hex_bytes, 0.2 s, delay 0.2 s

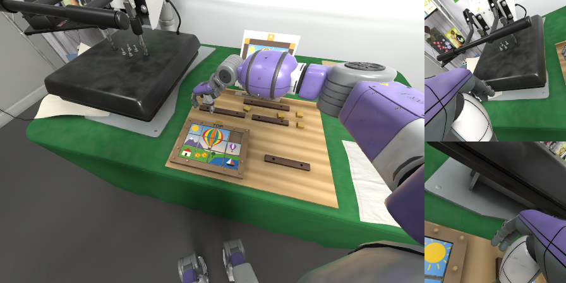R -37 456 469, 1 100 -1, -83 1 56, 62, tips 15 8 124, 24 85 126, 6 86 125, -10 40 66. L -303 111 120, 0 100 0, 28 0 -96, 96, tips 15 12 123, 21 -106 124, 4 -106 125, -13 -107 122. Base. Head -16 57. Camera 518, 0 84 55, 100 0 0

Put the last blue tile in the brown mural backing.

7C87EA7FF80E80A765588800800800800800800800800800800800800800800800800800800000800800800800800800800800800800800800800800800800800
